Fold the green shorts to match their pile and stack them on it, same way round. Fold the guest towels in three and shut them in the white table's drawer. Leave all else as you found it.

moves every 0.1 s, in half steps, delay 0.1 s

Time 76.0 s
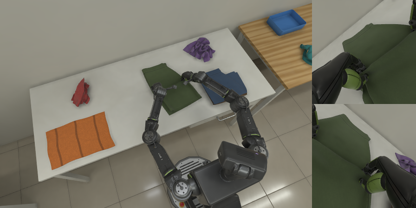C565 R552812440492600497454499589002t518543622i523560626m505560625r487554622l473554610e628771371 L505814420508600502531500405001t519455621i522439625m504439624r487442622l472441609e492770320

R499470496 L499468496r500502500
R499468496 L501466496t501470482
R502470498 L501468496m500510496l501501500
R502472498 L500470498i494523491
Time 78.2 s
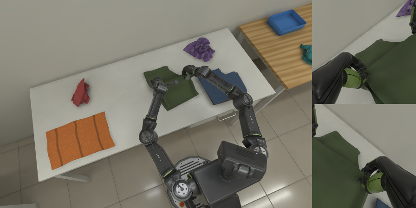C565 R552791439489599505454491588002t518543622i523559626m505560625r487553622l473554610e631763372 L505792419506599511531509405000t518453621i520437626m504444624r487447622l473446609e488761318

R501452496511500502500 L501454496509500504500
R501452496509500504500 L499454496509500502500
R499454496509500504500 L499454496511500502500
R500456498509500502500 L499456496511500502500
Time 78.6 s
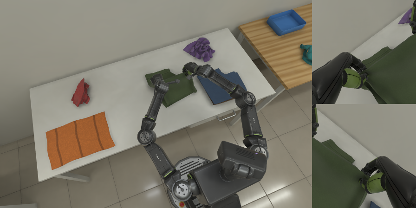C565 R553782439486598512454483587002t518543622i523559626m505560625r487553622l473554610e633759372 L505782420503598517530516406000t518453621i520437626m504444624r487447622l473446609e486757317

R499458496509500502500 L499458496509500504500
R501464496509500502500 L499464496507500503500
R502474498507500503500 L501472496506500501500
R502482498t503533480 L499482496504500501500
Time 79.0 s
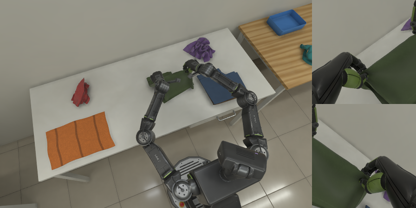C565 R552773439485597518455477586002t518543622i523559626m505560625r487553622l473554610e634757372 L504774420501597524530522407000t518453621i520437626m504444625r487447622l473446609e485755316

hold
hold
hold
hold
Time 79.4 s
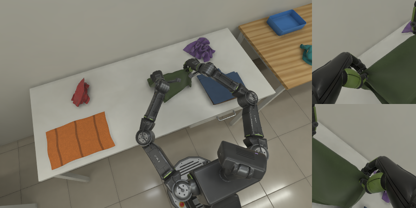C565 R553771439484597519455475586001t518543622i523559626m505560625r487553622l473554610e635756372 L504772420500597525530524408000t518453621i520437626m504444625r487447622l473446609e485754316

hold
hold
hold
R500488498502500502500 L500490498
R500480498504500501500 L500480500504502501500
